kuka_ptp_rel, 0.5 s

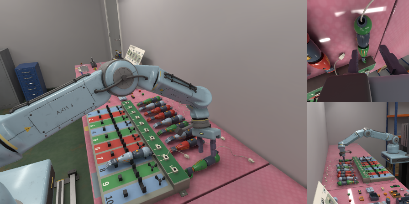R joints -16 67 -16 56 -30 80 -21, 713 33 27, -11 -39 -92, 19 -91 36, 48. Torso joints 513. Base. Camera 347 -388 492, 34 83 -44, 92 -39 -3

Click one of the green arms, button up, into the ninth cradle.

PTP_REL {A1 -5.29, A2 -0.63, A3 -5.08, A4 10.92, A5 1.24, A6 -18.76, A7 19.40}
GRIP(41.1)
